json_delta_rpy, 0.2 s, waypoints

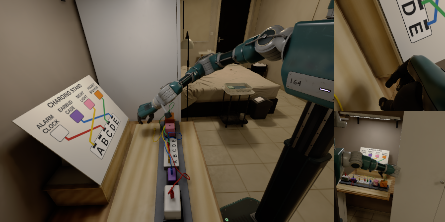R 547 -425 103, 6 -43 -90, 100 -3 8, 11, tips 15 28 124, 15 65 126, 6 44 74, -10 40 66, -21 39 60. Base. Camera 628 282 556, -25 -84 -49, -95 31 -5

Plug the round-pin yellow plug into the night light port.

{"arm": {"position": {"x": -35.4, "y": -27.6, "z": -24.1}, "rotation": {"roll": 1.5, "pitch": 9.1, "yaw": -11.4}, "thumb": {"thumb_x": 0.3, "thumb_y": 0.4, "thumb_z": -0.1}, "index": {"index_x": -0.4, "index_y": 0.3, "index_z": 0.1}, "middle": {"middle_x": -0.1, "middle_y": 0.0, "middle_z": -0.4}, "ring": {"ring_x": -0.1, "ring_y": 0.4, "ring_z": 0.0}, "little": {"little_x": 0.4, "little_y": 0.0, "little_z": -0.1}}}
